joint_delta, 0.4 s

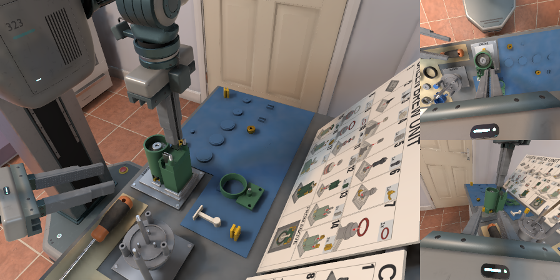R joints 73 87 -94 141 -60 11 -51, 435 -191 99, 39 86 -34, 91 -42 0, 46. L joints 111 9 -99 99 -70 82 88, 522 -63 142, 0 0 -100, -1 100 0, 5. Torso joints 620. Camera 808 -386 538, -38 61 -70, 87 49 -4

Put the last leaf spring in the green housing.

R500500500500499500501500 L497500497503496496502495
